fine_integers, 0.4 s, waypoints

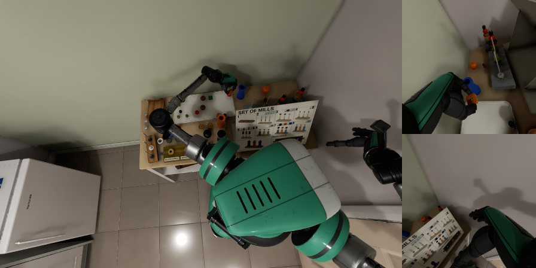R 328 -108 439, 16 52 -84, 87 -47 -13, 96, tips 15 -12 123, 21 106 124, 4 106 125, -13 107 122, -28 104 102. L 445 409 158, -4 -13 -99, -92 39 -2, 12, tips 15 -28 125, 15 -66 125, 6 -43 68, -10 -41 61, -21 -40 55. Base. Camera -104 110 1070, 24 28 -93, 59 -80 -9
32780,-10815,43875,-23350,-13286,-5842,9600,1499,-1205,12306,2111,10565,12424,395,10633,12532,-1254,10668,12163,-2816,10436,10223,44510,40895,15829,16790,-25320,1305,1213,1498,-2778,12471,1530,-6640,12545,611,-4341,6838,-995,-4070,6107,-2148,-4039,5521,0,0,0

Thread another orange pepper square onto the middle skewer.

32803,-10828,43872,-23343,-13286,-5839,9600,1492,-1200,12307,2112,10562,12425,393,10631,12533,-1256,10666,12164,-2816,10434,10224,49215,32412,18998,13854,-26811,858,0,1521,-3271,12377,1575,-6195,12459,603,-4330,6862,-1006,-4037,6151,-2061,-3959,5569,-1,0,3
